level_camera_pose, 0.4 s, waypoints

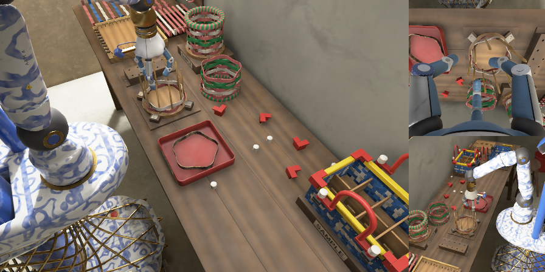R -166 574 719, 0 100 0, 2 0 100, 61, tips 0 -47 147, 29 17 147, -30 17 147. Base. Camera 757, -1 77 63, 100 1 0
R459643430500600500502500600061t500500500i500500500m500500500 B500500500

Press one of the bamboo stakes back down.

R458644429500600500502500600026t500520500i483491500m517491500
